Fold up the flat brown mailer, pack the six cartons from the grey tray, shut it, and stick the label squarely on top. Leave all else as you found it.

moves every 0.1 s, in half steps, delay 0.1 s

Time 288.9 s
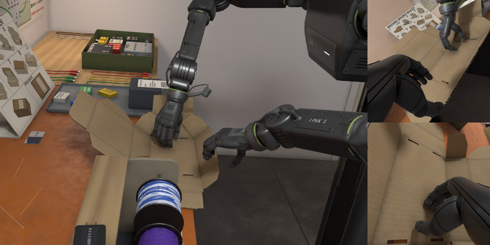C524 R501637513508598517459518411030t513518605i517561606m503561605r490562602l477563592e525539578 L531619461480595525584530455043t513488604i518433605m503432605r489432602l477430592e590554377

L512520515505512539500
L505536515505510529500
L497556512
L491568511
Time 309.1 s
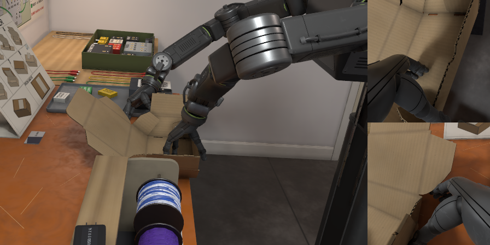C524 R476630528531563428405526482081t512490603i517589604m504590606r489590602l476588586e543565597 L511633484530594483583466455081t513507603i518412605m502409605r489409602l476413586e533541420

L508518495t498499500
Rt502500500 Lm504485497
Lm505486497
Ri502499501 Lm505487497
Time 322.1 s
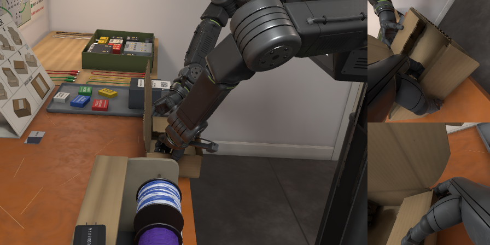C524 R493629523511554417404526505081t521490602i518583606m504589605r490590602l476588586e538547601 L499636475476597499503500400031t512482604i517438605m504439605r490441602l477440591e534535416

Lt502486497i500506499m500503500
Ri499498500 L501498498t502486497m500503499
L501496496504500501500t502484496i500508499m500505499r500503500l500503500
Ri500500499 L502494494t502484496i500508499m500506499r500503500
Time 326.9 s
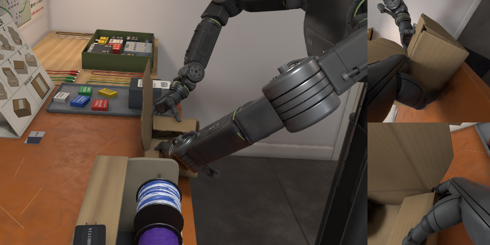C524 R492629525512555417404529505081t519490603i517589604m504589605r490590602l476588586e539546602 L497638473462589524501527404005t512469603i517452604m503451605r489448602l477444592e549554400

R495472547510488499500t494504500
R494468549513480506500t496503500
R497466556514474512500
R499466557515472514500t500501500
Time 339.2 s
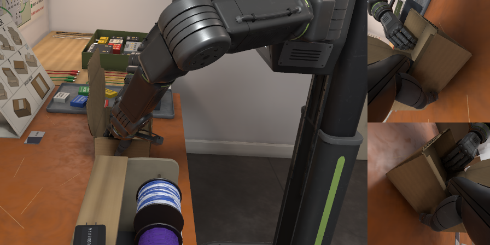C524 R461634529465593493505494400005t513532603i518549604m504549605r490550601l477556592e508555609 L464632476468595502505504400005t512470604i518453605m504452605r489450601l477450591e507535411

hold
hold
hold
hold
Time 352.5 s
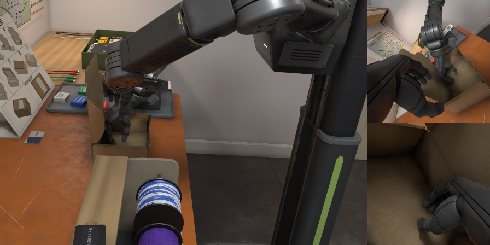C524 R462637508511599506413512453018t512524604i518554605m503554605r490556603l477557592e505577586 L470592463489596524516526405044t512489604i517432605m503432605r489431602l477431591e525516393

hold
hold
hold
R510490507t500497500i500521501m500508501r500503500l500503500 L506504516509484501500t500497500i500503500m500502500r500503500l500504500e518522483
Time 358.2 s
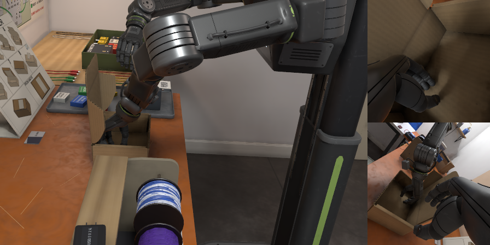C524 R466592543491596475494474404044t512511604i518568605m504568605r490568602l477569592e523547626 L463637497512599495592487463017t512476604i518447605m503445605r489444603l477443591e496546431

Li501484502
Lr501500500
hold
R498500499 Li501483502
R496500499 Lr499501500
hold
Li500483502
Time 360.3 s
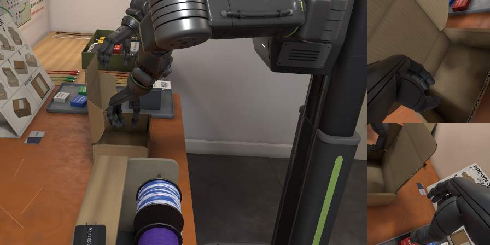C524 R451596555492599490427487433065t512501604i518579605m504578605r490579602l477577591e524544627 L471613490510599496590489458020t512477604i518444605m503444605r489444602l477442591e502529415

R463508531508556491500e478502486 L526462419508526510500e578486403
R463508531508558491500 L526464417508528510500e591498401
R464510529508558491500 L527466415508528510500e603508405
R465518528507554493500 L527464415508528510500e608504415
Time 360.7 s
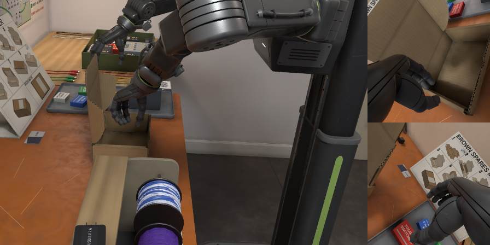C524 R445597561495600495410494458065t512501604i518579605m504578605r490579602l477577591e521544625 L475607478504600499584496446020t512477604i518445605m503444605r489444602l477442591e513527402

R469530525507548493500 L526464417508528510500e614508424
R480560520505534496500 L526464417508526510500e616508435
R490582512504520498500 L525468421508524510500e613510447
R498566506 L516476446506518509500
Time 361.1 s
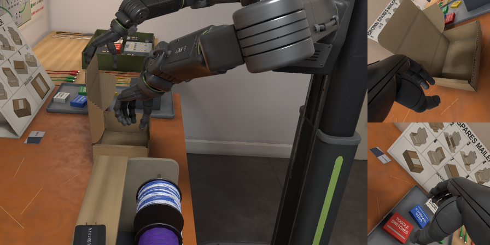C524 R439602565500600499401499486065t512501604i518579605m504578605r490579602l477577591e517547621 L479601463498600503574504432020t512477604i518445605m503444605r489444602l477442591e534528387

R502536501 L509488475
R502510501500500500500
hold
hold
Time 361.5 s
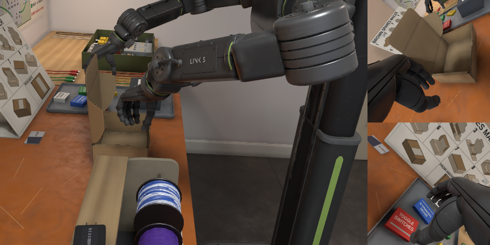C524 R439611566500600500401500489065t512501604i518579605m504578605r490579602l477577591e516551620 L481598456494600507568509427020t512477604i518445605m503444605r489444602l477442591e544529383

hold
hold
R504498501 L504498501
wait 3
L503500499
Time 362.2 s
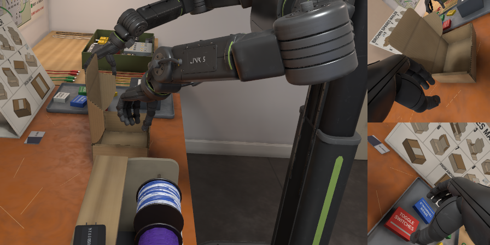C524 R439611566500600500401500489065t512501604i518579605m504578605r490579602l477577591e516551620 L481598456494600506568509427020t512477604i518445605m503444605r489444602l477442591e544529383

R502508501e498510499 L503510499e497510501
R502526501e498526499 L503526499e497526501
R503542499e498542499 L502544501e497544501
R503550499e498552499 L502550501e497552501
R502546501e498550499 L502546501e497550501
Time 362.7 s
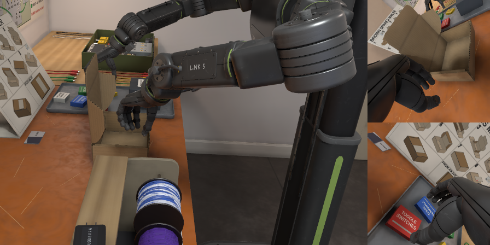C524 R439615566500600500401500489065t512501604i518579605m504578605r490579602l477577591e516554620 L481602456494600507568509427020t512477604i518445605m503444605r489444602l477442591e544533383

R502532501e498536499 L502532501e499534502
hold
hold
hold
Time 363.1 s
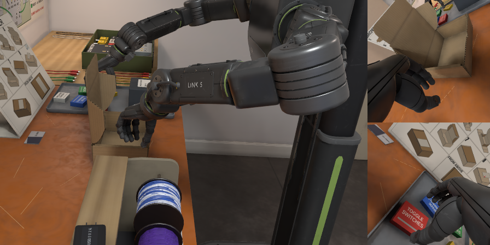C524 R439622566500600500401500489065t512501604i518579605m504578605r490579602l477577591e516561620 L481608456494600507568509427020t512477604i518445605m503444605r489444602l477442591e544540383

R500526493
R497550486500502500500
R497562486
R498558489501502503500
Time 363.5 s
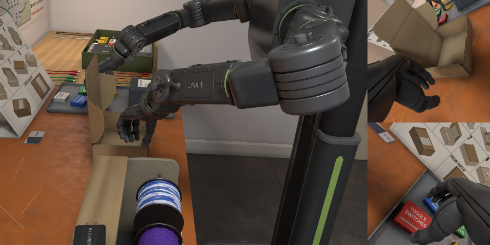C524 R439627564501600500401501490065t512501604i518579605m504578605r490579602l477577591e515565618 L481609456494600506568509427020t512477604i518445605m503444605r489444602l477442591e544540383

R502550494501502503500
R503544499
R503528499
R502514501500500500500
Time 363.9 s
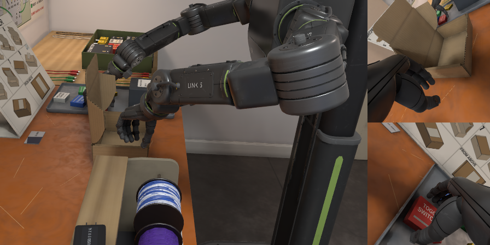C524 R438636563500600500400500491065t512501604i518579605m504578605r490579602l477577591e514569616 L481609456494600506568509427020t512477604i518445605m503444605r489444602l477442591e544540383

hold
hold
hold
Rt500506500i500495500m500495500r500495500l500495501
Rl500495501
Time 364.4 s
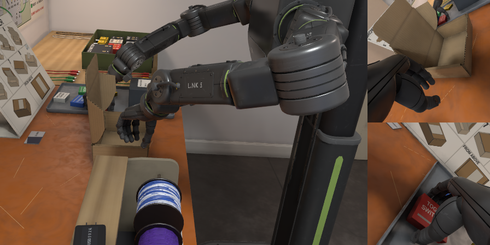C524 R438637564500600500400500491065t512501604i518578605m504578605r490578602l477576591e514569615 L481609456494600507568509427020t512477604i518445605m503444605r489444602l477442591e544540383

Rt500506500i500495500m500495500r500495500l499496500
Rt500505500i500495500m500495500r500495500l499500499
Rt500505500i500495500m500495500r500495500l499501499
Rt500505500i500495500m500495500r500495500l499502498
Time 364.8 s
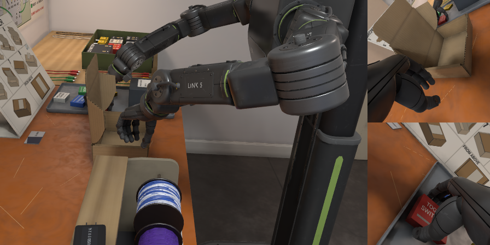C524 R438637564500600500400500491051t512508604i518571605m504571605r490571602l478568593e514569615 L481609456494600507568509427020t512477604i518445605m503444605r489444602l477442591e544540383

Rt500499500i500495500m500495500r500495500l499506498
Rt500502500i500499500m499500500r500495500l499507498
Rt500509500i500498500m499500500r500497500l500502500
Rt501516499i500496500m500499500r499500500l500499500
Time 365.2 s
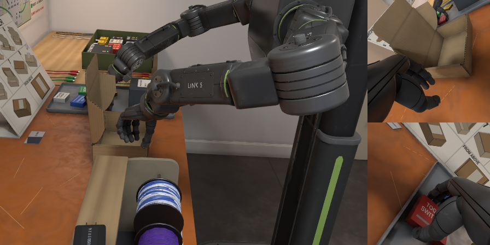C524 R438637564500600500400500491048t513508604i518568605m503569605r490567602l477575592e514569615 L481609456494600507568509427020t512477604i518445605m503444605r489444602l477442591e544540383

Rt501517498i500494499m500497499r500499500l500499500
Ri499493499m500496499
Rt500514498i499492499m500495499l500499500
Rl500499500
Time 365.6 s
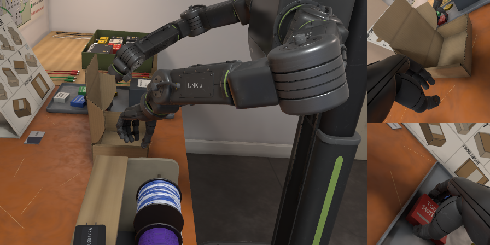C524 R438637564500600500400500491045t513511605i517569605m503569605r489568602l477573592e514569615 L481609456494600507568509427020t512477604i518445605m503444605r489444602l477442591e544540383

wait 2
R503474499
R503446499
R503408499
R506386499e501452520
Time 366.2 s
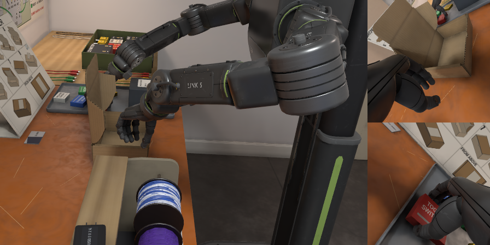C524 R439632563500600500400500491045t513511605i517569605m503569605r489568602l477572592e515566617 L481609456494600507568509427020t512477604i518445605m503444605r489444602l477442591e544540383

R522384493t499514498l500499500e505448522
R544400483500498500500
R580428469501494498500
R612454456501492498500
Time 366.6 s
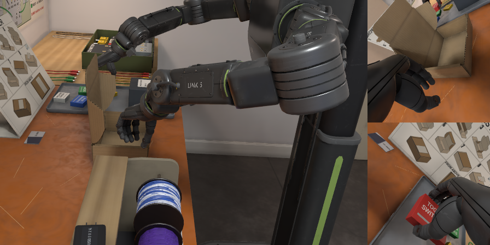C524 R442614562499600500400499491045t513511605i517569605m503569605r489568602l477572592e516559621 L481609456494600507568509427020t512477604i518445605m503444605r489444602l477442591e544540383

R633474446498492499500
R638486439498492499500
R622494427499492497500
R601498411499492497500e460514469
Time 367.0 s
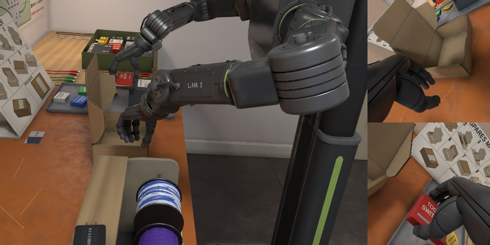C524 R465608552499600500401499486045t513511604i517569605m503569605r489568602l477571592e521559624 L481609456494600507568509427020t512477604i518445605m503444605r489444602l477442591e544540383

R572504389e416496438
R544508374e378460401
R519512364501496498500t498514498i501492500l500499500e363430370
R501516360e373426348
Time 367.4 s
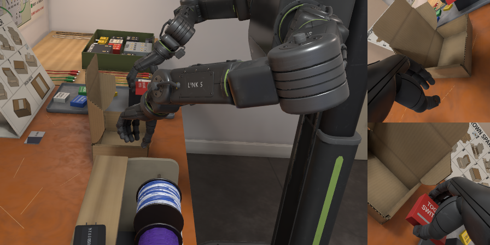C524 R477609532500600499401499483045t513511604i517569605m503569605r489568602l477571592e503555609 L481609456494600506568509427020t512477604i518445605m503444605r489444602l477442591e544540383

R487518355e394430333
R478520354e419440323 L504498501
R473526365e447468339
R471532380e470500366
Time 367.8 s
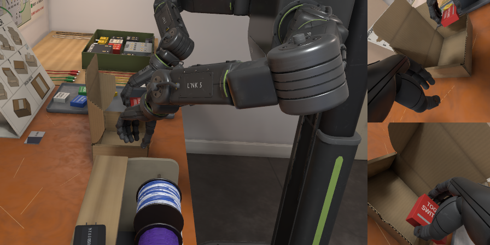C524 R475612510500600501402500482045t511510604i518568606m503569605r489568602l477570592e489546586 L481609456494600506568509427020t512477604i518445605m503444605r489444602l477442591e544540383

R475544407t501514498m500496500l500499500
R479554434
R484566463
R487572484
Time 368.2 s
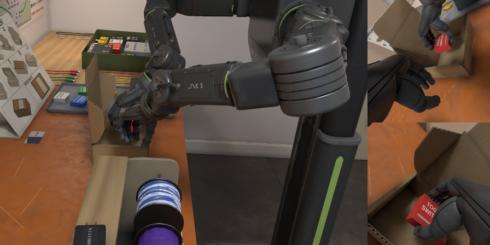C524 R470621490500600501402501482046t512510604i518568606m503569605r490568602l477569592e485550564 L481609456494600507568509427020t512477604i518445605m503444605r489444602l477442591e544540383

R491570496e506546483
R494562501e507538490
R499548502e505530492
R501534503e505524496
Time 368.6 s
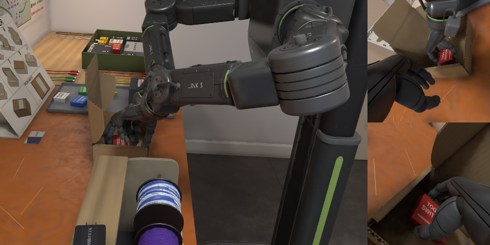C524 R467633489500600501402500482046t512510604i518568606m503569606r490568602l477569592e486557561 L481609456494600507568509427020t512477604i518445605m503444605r489444602l477442591e544540383

R501518503e503512499
hold
Rt502514498i499493499
hold
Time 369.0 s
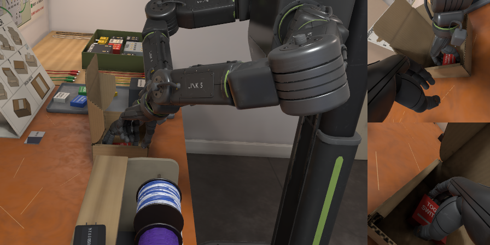C524 R467637489500600500402500481046t512510604i518568606m503569606r490568602l477569592e486558561 L481609456494600507568509427020t512477604i518445605m503444605r489444602l477442591e544540383

hold
hold
hold
R502500504
hold
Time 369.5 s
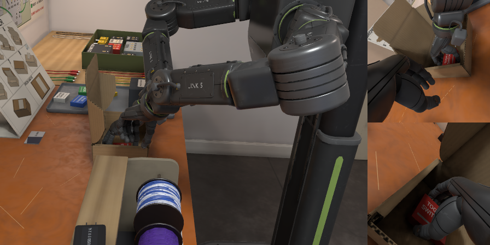C524 R467637489500600500402500481045t513511604i517569605m503569606r489568602l477569592e486558561 L481609456494600507568509427020t512477604i518445605m503444605r489444602l477442591e544540383

hold
R501498503
Rt499514498i500492499
hold
Rt499510499i500494500m500497499
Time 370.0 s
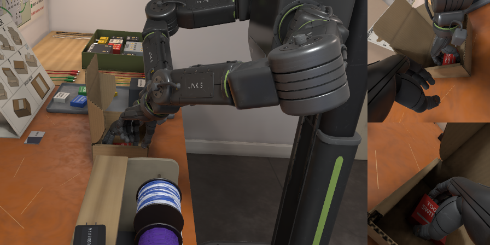C524 R467637489500600500402500482045t513511604i517569605m503569606r489568602l477569592e486559561 L481609456494600507568509427020t512477604i518445605m503444605r489444602l477442591e544540383

Rt500503500i500498500m500499500r500499500
Rt501500500i500501500m500501500r500501500
Rt501499500i500502500m500502500r500502500l500502500
Rt500499500i500502500m500502500r500502500l500503500
Rt500498500i500502500m500503500r500503500
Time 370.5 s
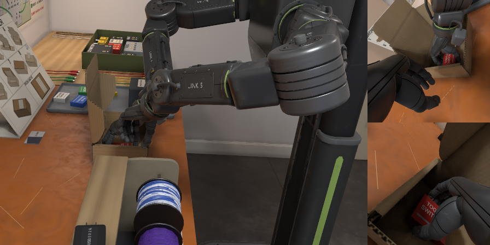C524 R467637489500600500402500482049t513509604i518571605m503570605r489569602l477571592e486559561 L481609456494600507568509427020t512477604i518445605m503444605r489444602l477442591e544540383

Rt500495500i500504500m500504500r500505500l500505500
Ri500503500
Rt499497500
hold
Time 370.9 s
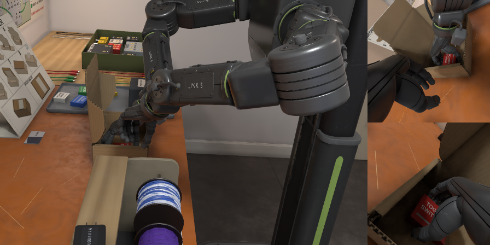C524 R467637489500600500402500482058t513504604i518574605m503574605r489575602l477576591e486558561 L481609456494600507568509427020t512477604i518445605m503444605r489444602l477442591e544540383

Rm501500500
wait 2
R506470502t500501500
R509440504
R515408510e491446521
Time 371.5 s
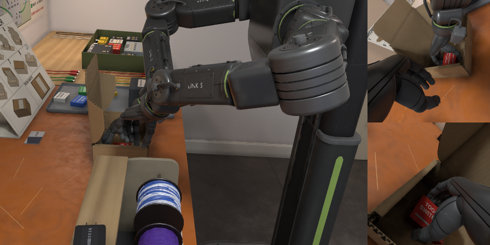C524 R468633489500600500402500482057t513504604i518574605m504574605r489575602l477576591e486556563 L481609456494600507568509427020t512477604i518445605m503444605r489444602l477442591e544540383

R524398523e492432531
R531404556e495406544
R536422591500500500500e505392565
R538444625e518402597
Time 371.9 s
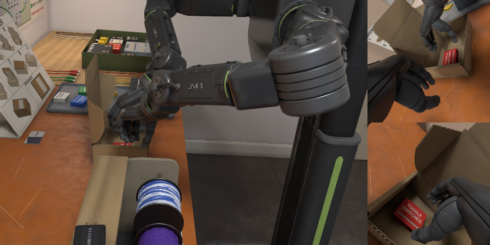C524 R472618495499600500402499481057t513505604i518574605m504574605r489575602l477576591e485546567 L481609456494600507568509427020t512477604i518445605m503444605r489444602l477442591e544540383

R538460647501502498500e534434627
R531470654501506498500e549456642
R520476652501508498500e565474642
R507480643501510498500e578492640
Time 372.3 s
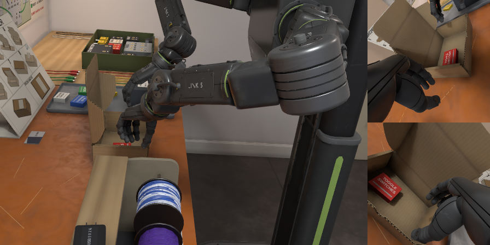C524 R477610523499600499401499484057t513505604i518574605m504574605r489575602l477576591e493531594 L481609456494600507568509427020t512477604i518445605m503444605r489444602l477442591e544540383

R492486636501512498500e588498632
R470492626501514498500e589504613
R445494614503516499500e579518587
R414498599503518499500e557526559
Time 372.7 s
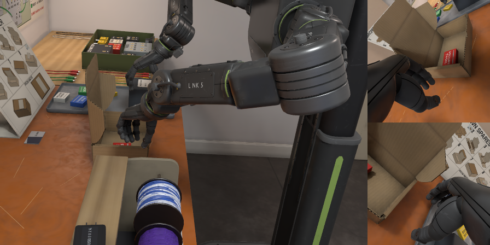C524 R474608543500600499400500490057t513505604i518574605m504574605r489575602l477576591e505531612 L482609456494600507568509427020t512477604i518445605m503444605r489444602l477442591e544540383

R391502586502520501500e529516529
R374506576500518500500
R366506570500518500500
R361506567502518501500
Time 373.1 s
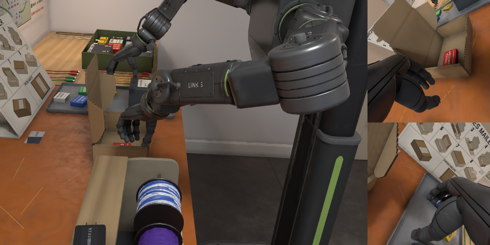C524 R455609558501600500400501501057t513505604i518574605m504574605r489575602l477576591e512534620 L481609456494600507568509427020t512477604i518445605m503444605r489444602l477442591e544540383

R359508566501520503500e459504461
R361516562501518503500e452508452
R372528557501516503500e448518444
R407552540501512503500e455532449
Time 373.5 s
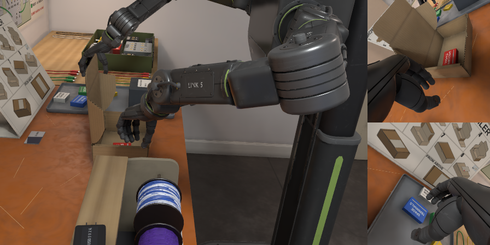C524 R427612571501600500401501514057t513505604i518574605m504574605r489575602l477576591e504536612 L481609456494600506568509427020t512477604i518445605m503444605r489444602l477442591e544540383

R447570523e464544460
R480558509e479536474
hold
hold
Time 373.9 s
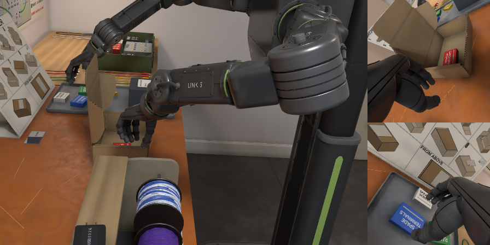C524 R420621574501600500401501516057t513505604i518574605m504574605r489575602l477576591e499541607 L481609456494600506568509427020t512477604i518445605m503444605r489444602l477442591e544540383

hold
hold
hold
hold
R503500499
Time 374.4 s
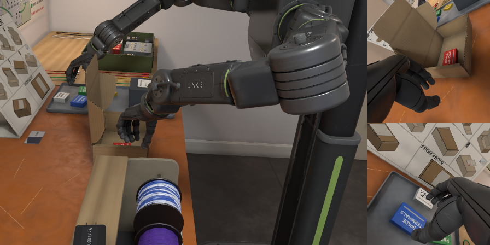C524 R420622574500600500401500516057t513505604i518574605m504574605r489575602l477576591e499541606 L481609456494600507568509427020t512477604i518445605m503444605r489444602l477442591e544540383

R501500498
hold
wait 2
R501524498500502500500t500501500i500498500m500498500r500498500l500498500
R499548497t500505500m500499500
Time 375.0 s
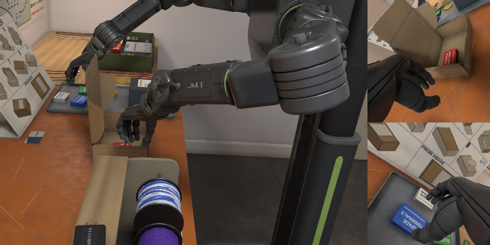C524 R420622574500600500401500517057t513505604i518574605m504574605r489575602l477576591e499542606 L481609456494600507568509427020t512477604i518445605m503444605r489444602l477442591e544540383

R498560496t500501500m500499500r500499500
R499556497l500500501
R501548498
R503542499501500503500
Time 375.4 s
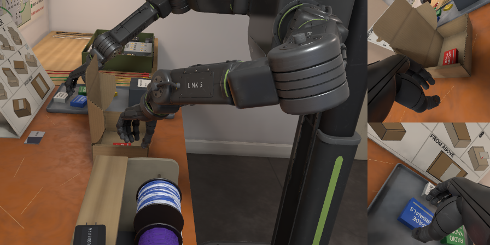C524 R419632573501600500402501517054t513506604i518573605m504573605r489573602l477575592e497547603 L481609456494600507568509427020t512477604i518445605m503444605r489444602l477442591e544540383

R503526499e491514485
Re495506492
hold
R502500501
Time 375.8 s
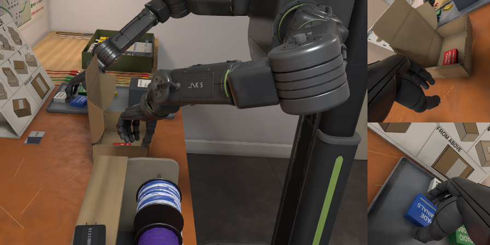C524 R419637573500600500402500517054t513506604i518573605m504573605r489573602l477574592e496550601 L481609456494600507568509427020t512477604i518445605m503444605r489444602l477442591e544540383

hold
Rt500503500i500497500m500497500r500498500l500498500
Rt500505500i500495500m500495500r500495500l500496500
Rt500505500i500495500m500495500
Rt500505500i500495500m500495500r500495500l500497500
